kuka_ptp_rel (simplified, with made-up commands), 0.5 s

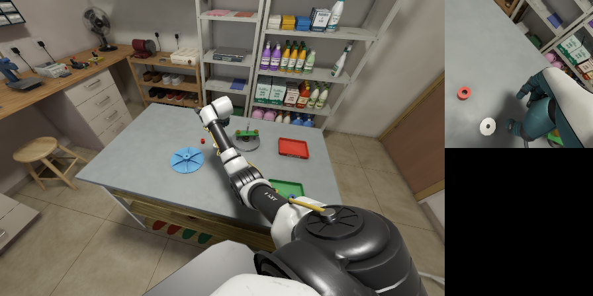R joints 41 14 73 -3 -82 27, 612 -383 918, -4 5 -100, 84 -54 -7, 23, tips 15 20 124, 15 74 125, 6 43 74, -10 41 65, -21 39 59. Torso joints 358. Base. Head -33 45. Camera 75 -48 1460, 57 -38 -73, -54 -84 2

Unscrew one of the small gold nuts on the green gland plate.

PTP_REL {A1 3.52, A2 0.01, A3 -6.75, A4 -15.70, A5 -6.24, A6 7.37}
GRIP(23.2)
SET_ring({ring_x 0.0, ring_y 0.1, ring_z 1.0})
